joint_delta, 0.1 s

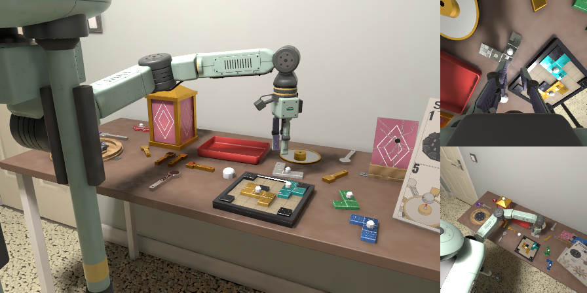R joints 15 100 86 79 81 96 155, 563 -486 99, 0 0 -100, -94 -35 0, 27. Torso joints 579. Base. Camera -425 -484 451, 93 17 -34, 18 -98 -1

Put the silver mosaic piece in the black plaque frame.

R500501500501500500499500 B540512474
